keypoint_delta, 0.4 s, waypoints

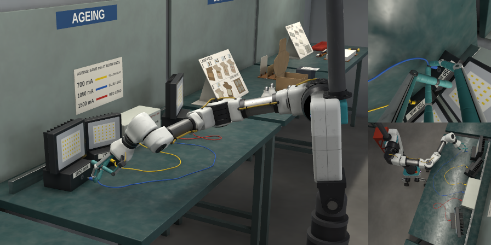R -306 770 1752, -59 77 23, -72 -64 28, 33, tips 0 53 154, 10 -1 198, -7 -1 197. Base. Camera 811, 0 30 95, 100 -1 0

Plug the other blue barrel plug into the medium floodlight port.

R459499535510505495513515494t500499500i485498495m515497494 B500500500
